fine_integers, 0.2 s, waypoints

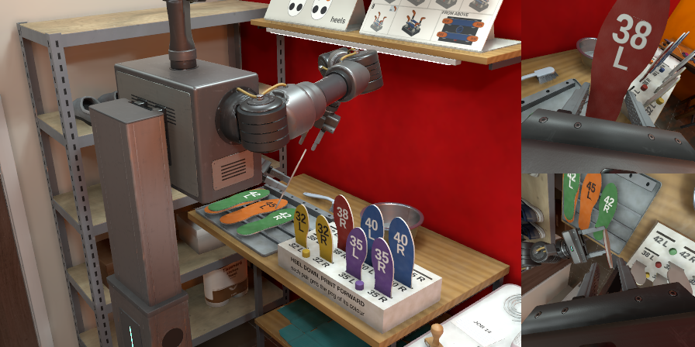R 537 82 1094, -24 35 -91, 51 -75 -42, 32. L 501 155 944, 51 -75 -43, -81 -58 6, 64. Base. Camera -682 -1155 1722, 59 71 -39, 76 -65 -4
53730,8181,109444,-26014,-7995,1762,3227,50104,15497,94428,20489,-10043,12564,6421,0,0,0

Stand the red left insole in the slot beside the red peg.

53386,8823,107525,-26017,-8001,1746,3227,50102,15506,94442,20487,-10040,12564,5531,1,2,3
